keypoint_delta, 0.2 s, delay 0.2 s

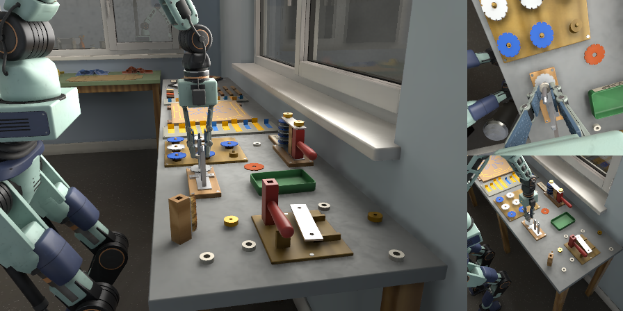R -93 314 968, 0 100 0, 99 0 17, 24. Base. Camera 384, 0 33 95, 100 1 0

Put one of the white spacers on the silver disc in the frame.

R500531500505501501494501499 B500500500
